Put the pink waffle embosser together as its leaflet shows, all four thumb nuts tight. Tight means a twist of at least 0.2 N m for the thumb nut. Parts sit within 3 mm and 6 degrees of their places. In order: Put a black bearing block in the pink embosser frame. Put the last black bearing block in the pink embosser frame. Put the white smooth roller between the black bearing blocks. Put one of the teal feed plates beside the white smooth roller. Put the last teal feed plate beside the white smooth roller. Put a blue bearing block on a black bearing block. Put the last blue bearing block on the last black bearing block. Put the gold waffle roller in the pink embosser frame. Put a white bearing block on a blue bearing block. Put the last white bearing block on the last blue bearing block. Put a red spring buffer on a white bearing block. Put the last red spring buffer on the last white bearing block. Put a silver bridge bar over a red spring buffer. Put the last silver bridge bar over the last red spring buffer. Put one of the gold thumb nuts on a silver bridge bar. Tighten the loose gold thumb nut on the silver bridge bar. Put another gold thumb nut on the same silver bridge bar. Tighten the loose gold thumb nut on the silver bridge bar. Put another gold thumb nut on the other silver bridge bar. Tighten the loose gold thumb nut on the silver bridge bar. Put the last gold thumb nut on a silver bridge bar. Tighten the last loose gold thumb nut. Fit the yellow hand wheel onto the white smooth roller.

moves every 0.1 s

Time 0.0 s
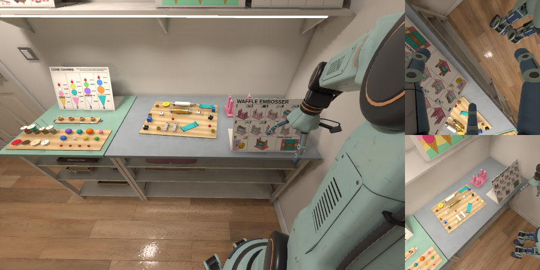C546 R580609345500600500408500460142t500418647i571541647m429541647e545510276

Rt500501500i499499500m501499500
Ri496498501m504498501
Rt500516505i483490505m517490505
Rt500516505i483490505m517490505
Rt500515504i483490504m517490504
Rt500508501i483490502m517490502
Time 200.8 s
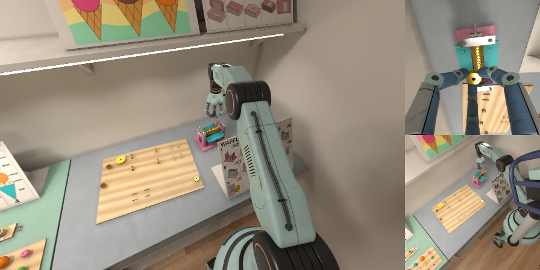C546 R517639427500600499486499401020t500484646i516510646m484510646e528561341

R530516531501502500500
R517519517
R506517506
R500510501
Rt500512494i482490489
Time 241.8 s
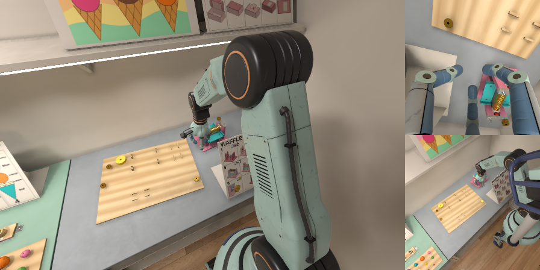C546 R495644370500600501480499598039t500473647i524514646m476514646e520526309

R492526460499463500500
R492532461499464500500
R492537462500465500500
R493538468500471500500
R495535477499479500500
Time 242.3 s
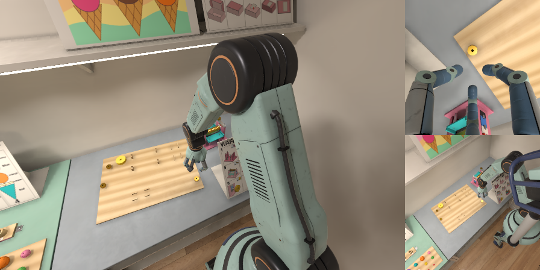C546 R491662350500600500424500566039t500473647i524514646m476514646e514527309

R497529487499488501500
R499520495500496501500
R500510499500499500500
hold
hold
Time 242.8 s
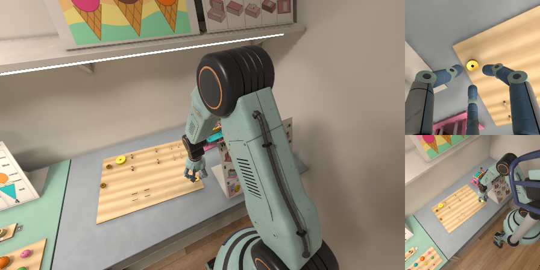C546 R490671347500600500417500556039t500473647i524514646m476514646e510532313

hold
R500507499
R500515498
R500519499
R500518500
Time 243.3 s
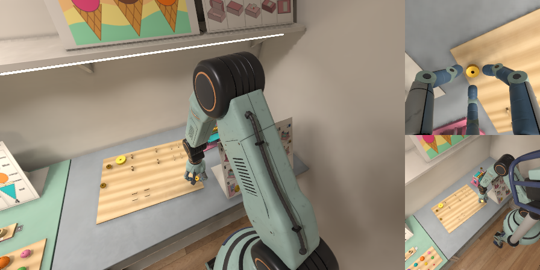C546 R490678346500600500418500557039t500473647i524514646m476514646e508535316

R500515500
R500510499
R500505500
hold
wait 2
Rt500505500i496498500m503498500
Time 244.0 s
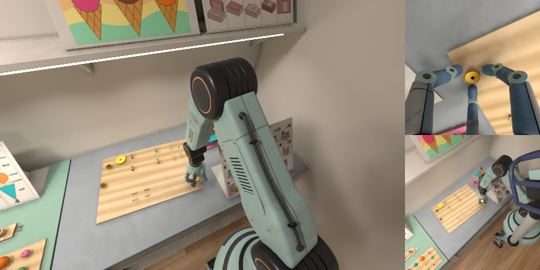C546 R490681346500600500418500557039t500473647i524514646m476514646e507539318

hold
Rt500505500i496498500
Rt500505500i496498500m503498500
Rt500505500i496498500m503498500
Rt500505500i496498500m503498500
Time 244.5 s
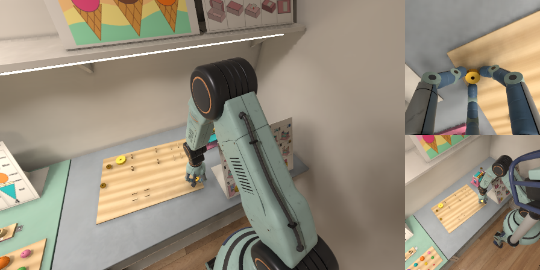C546 R490681346500600500418500557026t500481647i519511646m480512646e507539318

Rt500506500i496497500m503498500
Rt500500499i500499500m503498501
Rt500502499i499499499m500499500
Rt500507497i492495496m507496497
Rt500512495i485492493m513493493
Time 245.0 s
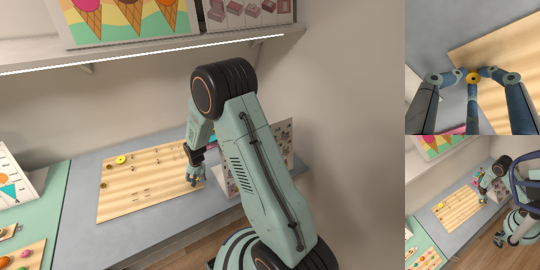C546 R490681346500600500418500557022t500483647i517510647m482510647e507539318

Ri486492493
hold
R500496500i488492494
R500489500
R500480500
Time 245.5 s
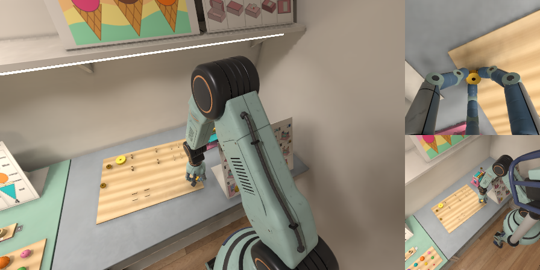C546 R490679346500600500418500557020t500484646i516510646m483510646e507537317

R500472500
R500473500
R500480500500501500500
R500488500
R500495500500500500500
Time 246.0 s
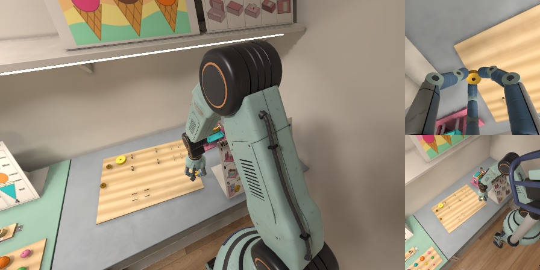C546 R490668346500600500418500557020t500484646i516510646m483510646e511529310

hold
hold
R498490510500494500500
R495480522500488500500
R494471532500483500500
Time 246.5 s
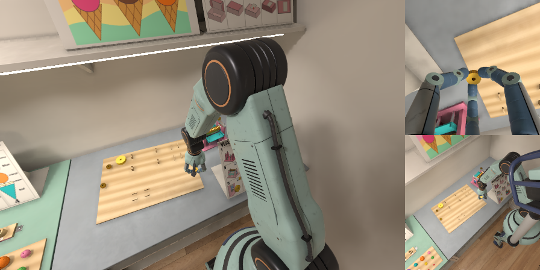C546 R489663350500600500413500550020t500484646i516510646m483510646e513528310

R493465539500479500500
R494463543500476500500i487493493m513493493
R497464545500474499500t500511495i485492492m515492492
R505468547500470499500t500513494i483491491m517491491
R514475548500467500500i482490490m517491490
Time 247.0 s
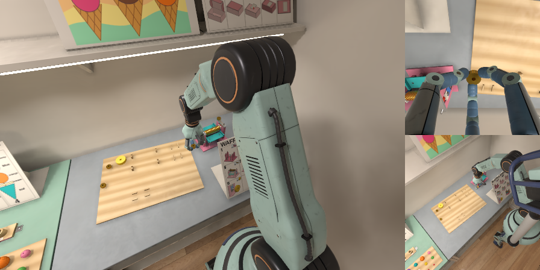C546 R488644374500600500400500504020t500485646i516510646m483510646e517529312

R524483547500466500500
R532490545501465500500
R538495542501464500500
R540499540501464500500
R541501540501464500500
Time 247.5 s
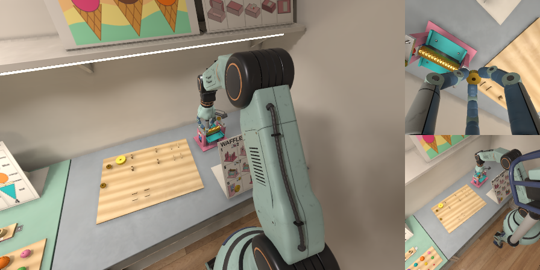C546 R505639397499600500419499442020t500485646i516510646m483510646e524536323

R542501540500463499500
R541501539500464499500
R540502538501466500500
R533509532501471500500
R526517524501477500500
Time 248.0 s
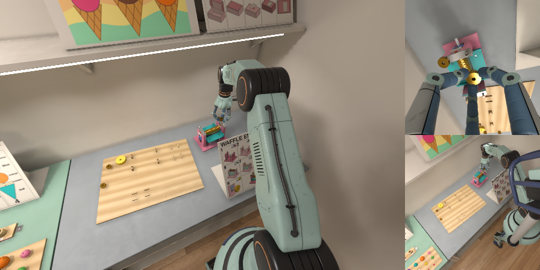C546 R527640418500600499469499405020t500485646i516510646m483510646e533551336

R514519514501487500500
R505516505
R500509500501499499500t500511495i485491492m515493493
Rt500508496i487493494m512495494
hold
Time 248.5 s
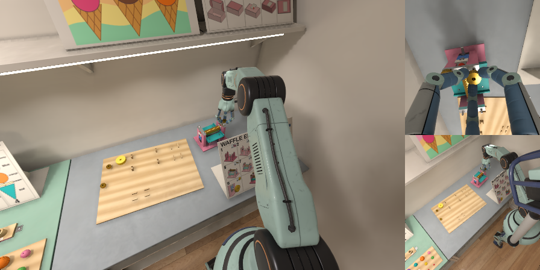C546 R531647421500600500481500402020t500485646i516510646m483510646e535556340

R500500500
R500501500
R500504500
R500507500499500501500
R500508500
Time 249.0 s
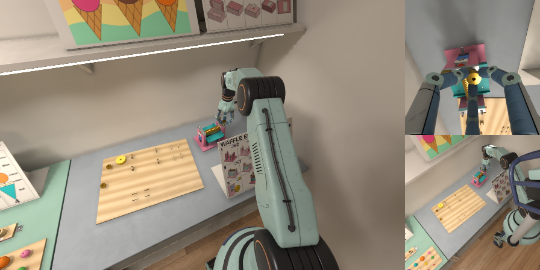C546 R531648421500600500481500402020t500485646i516510646m483510646e535557340

R500508500
hold
hold
hold
R500502500
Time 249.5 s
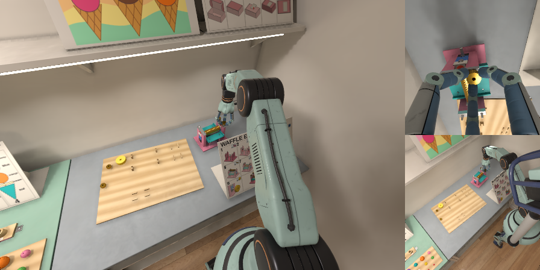C546 R530650421499600499481499402020t500485646i516510646m483510646e535558341

R500504500
hold
Rt500509496i486492492m513493493
Rt500510495i484491491m515492492
Rt500512495i482491490m517491491
Rt500509496i486493493m513493493
Rt500503499i495497498m505498498
R500500500t500499500i501500500m499501500
R500499500t500497500i503502500m497502500
R500499500t500495500i504502500m496502500
R499499499t500490500i506503500m493503500
